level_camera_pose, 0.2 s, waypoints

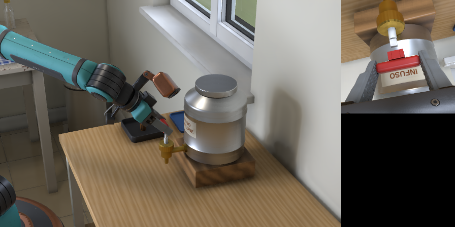R -23 820 1394, 67 71 22, -31 0 95, 59. Camera 1843, 0 49 87, 100 1 0
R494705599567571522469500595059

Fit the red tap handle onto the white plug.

R494706598567571522469500595049
